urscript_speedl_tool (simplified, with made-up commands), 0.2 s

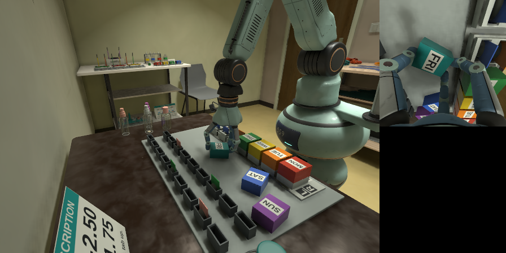R 116 333 585, 0 100 0, 100 0 -5, 54, tips 0 -60 148, 17 15 147, -17 15 147. Base. Camera 376, -1 40 92, 100 3 0

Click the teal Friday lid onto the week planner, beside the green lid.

speedl(in_tool([0.000, 0.000, 0.000, 0.00, 0.00, 0.00]), a=5)
rq_move(187)
set_thumb([0.000, 0.075, -0.021])
set_index([-0.027, -0.060, -0.024])
set_middle([0.028, -0.060, -0.024])
set_base([0.000, 0.000, 0.00])
